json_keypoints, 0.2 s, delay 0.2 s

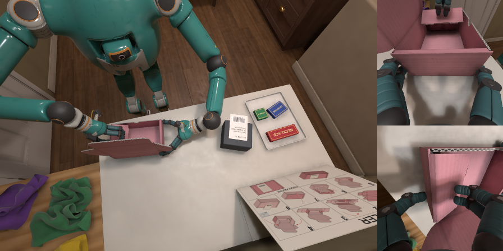R 471 -96 56, 21 34 -92, 5 93 36, 48, tips 0 -33 130, 12 32 130, -12 32 130. L 496 97 31, -5 -90 -43, -99 12 -13, 126, tips 0 79 143, 12 -78 143, -12 -75 146. Base. Camera 736 159 751, -35 8 -93, 24 97 0
{"right": {"points": [445.5, -136.9, 166.4, 469.3, -128.1, 44.3, 472.8, -64.6, 68.5], "thumb": [0.0, -33.3, 129.9], "index": [11.5, 32.0, 130.4], "middle": [-11.5, 31.7, 130.2]}, "left": {"points": [502.2, 205.4, 82.6, 424.2, 105.7, 21.8, 568.1, 88.8, 40.4], "thumb": [0.0, 78.5, 143.4], "index": [11.5, -78.1, 143.4], "middle": [-11.5, -74.5, 146.2]}, "base": [0.0, 0.0, 0.000]}

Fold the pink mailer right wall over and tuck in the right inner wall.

{"right": {"points": [432.8, -110.6, 155.9, 476.2, -131.5, 41.7, 480.9, -69.7, 49.2], "thumb": [0.0, -30.3, 129.9], "index": [11.5, 29.0, 130.3], "middle": [-11.5, 28.7, 130.2]}, "left": {"points": [501.8, 205.2, 82.1, 426.2, 105.0, 21.1, 566.6, 88.8, 40.5], "thumb": [0.0, 33.1, 151.4], "index": [11.5, -47.0, 151.4], "middle": [-11.5, -37.5, 153.2]}}
